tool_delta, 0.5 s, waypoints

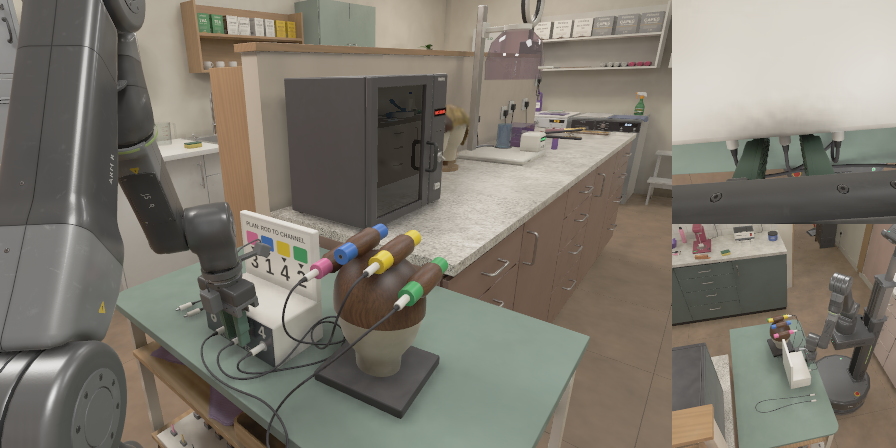R -197 456 671, 7 100 7, 76 -1 -65, 28. Base. Camera 1327, -1 34 94, 100 3 0

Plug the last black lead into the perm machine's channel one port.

R482469447504499466500
